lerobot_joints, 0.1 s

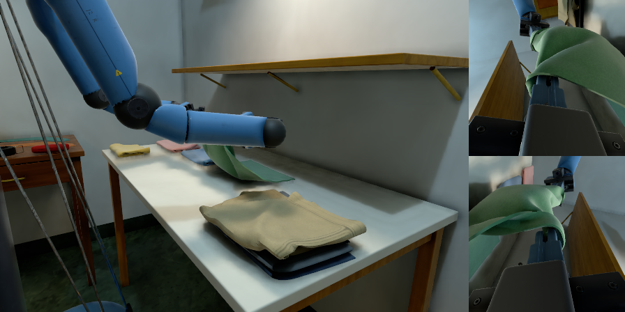R joints 14 17 67 83 -97 152, 542 -103 198, 10 99 -10, -34 13 93, 4. L joints 15 18 66 83 -98 151, 543 112 198, 10 -99 -10, 34 13 -93, 4. Torso joints 746. Base. Camera 42 -901 350, 52 82 -25, 84 -54 0
{"right_j1.pos": 13.8, "right_j2.pos": 16.9, "right_j3.pos": 66.5, "right_j4.pos": 83.4, "right_j5.pos": -97.1, "right_j6.pos": 152.0, "right_grip.pos": 4, "left_j1.pos": 14.9, "left_j2.pos": 17.5, "left_j3.pos": 65.7, "left_j4.pos": 83.1, "left_j5.pos": -98.3, "left_j6.pos": 151.4, "left_grip.pos": 5, "t1.pos": 745.7, "forward.pos": 0.0, "left.pos": 0.0, "turn_left.pos": 0.0}

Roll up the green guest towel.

{"right_j1.pos": 13.8, "right_j2.pos": 16.9, "right_j3.pos": 66.3, "right_j4.pos": 83.1, "right_j5.pos": -96.9, "right_j6.pos": 160.3, "right_grip.pos": 1, "left_j1.pos": 14.9, "left_j2.pos": 17.5, "left_j3.pos": 65.2, "left_j4.pos": 83.3, "left_j5.pos": -98.2, "left_j6.pos": 159.6, "left_grip.pos": 0, "t1.pos": 745.7, "forward.pos": 0.1, "left.pos": 0.0, "turn_left.pos": 0.0}
